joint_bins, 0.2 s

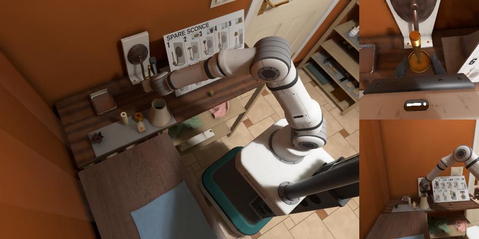R joints -38 37 97 -64 33 -81, 649 319 105, 64 -12 -76, -16 -99 2, 55. Torso joints 481. Base. Camera 111 641 962, 32 -33 -89, -60 -79 7

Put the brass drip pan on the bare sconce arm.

128 129 129 125 127 132 106 128 128 128 128
